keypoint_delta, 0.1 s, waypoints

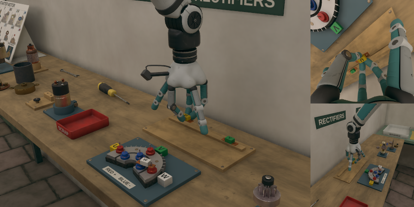R 61 406 848, 1 100 0, 80 -1 60, 12, tips 0 -15 147, 97 -32 141, 7 11 146, -8 11 146, -100 -32 140. Camera 1309, -2 40 92, 100 5 0

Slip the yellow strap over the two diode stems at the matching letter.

R479496490507500506489500492t500509495i499501501m497494496r503493496l502501501
